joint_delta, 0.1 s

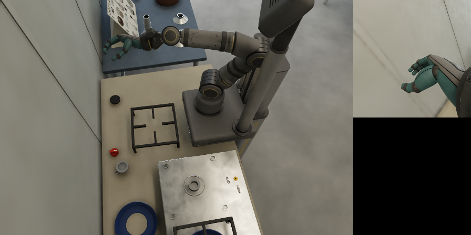R joints 21 -40 8 126 48 18 38, 440 0 554, 80 56 -21, 58 -82 2, 35, tips 13 16 105, 18 63 106, 3 63 105. Torso joints 580. Base. Camera 306 636 1181, -7 -49 -87, -99 16 -2

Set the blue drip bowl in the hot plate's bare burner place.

R499502499499500499499486t500509500i500494500m500495500 B500500500
